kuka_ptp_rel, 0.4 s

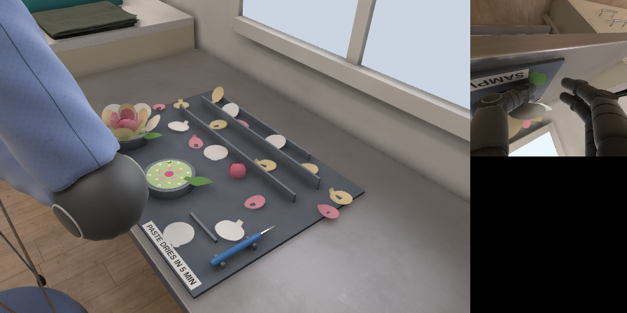R joints 4 39 -85 121 65 -40 -46, 439 -65 42, 79 18 -59, 12 90 43, 44, tips 0 -34 177, 15 33 178, -15 33 178. Torso joints 923. Base. Camera -132 -900 634, 69 41 -60, 53 -85 3

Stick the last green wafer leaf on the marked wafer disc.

PTP_REL {A1 0.28, A2 -0.69, A3 0.35, A4 -0.18, A5 -0.12, A6 -0.57, A7 -0.39}
GRIP(44.9)
